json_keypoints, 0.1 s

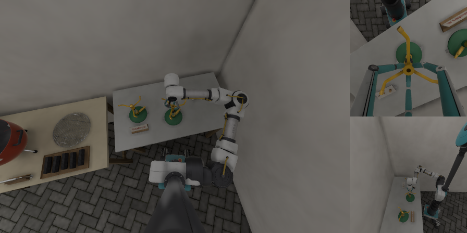R 467 42 222, -1 -1 -100, 69 73 -1, 26, tips 0 -20 198, 16 9 199, -17 9 199. Base. Camera 79 0 1029, 36 2 -93, 6 -100 0
{"arm": {"points": [468.1, 42.4, 342.2, 451.7, 25.1, 222.4, 483.2, 58.3, 222.0], "thumb": [0.0, -19.6, 198.5], "index": [15.9, 9.3, 198.6], "middle": [-17.4, 9.5, 199.2]}, "base": [0.0, 0.0, 0.000]}

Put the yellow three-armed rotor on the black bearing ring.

{"arm": {"points": [467.5, 42.6, 337.2, 457.1, 31.7, 217.1, 478.3, 54.6, 217.3], "thumb": [0.0, -12.0, 196.3], "index": [5.4, 4.0, 194.8], "middle": [-5.2, 1.9, 195.2]}, "base": [0.1, 0.0, 0.000]}
